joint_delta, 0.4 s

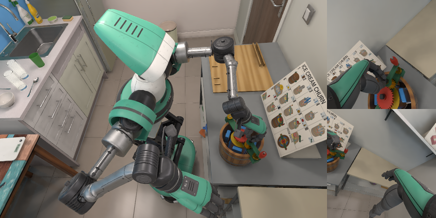R joints 74 101 -23 114 -78 94 -160, 347 -414 431, 0 0 -100, 100 -1 0, 96, tips 15 -12 123, 21 106 124, 4 106 125, -13 107 122, -28 104 102. L joints 106 10 -92 91 64 -88 88, 511 -80 227, -1 0 -100, -99 -12 1, 1, tips 14 -41 124, 23 -56 125, 6 -57 126, -10 -42 59, -21 -40 54. Torso joints 269. Base. Camera 368 -540 1004, -29 53 -80, 94 32 -13

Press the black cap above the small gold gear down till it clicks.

R500500500499500500499500t500500500 L503498499506494496506503t500502500i500499500m500498500r500500500l500500500 B500500500
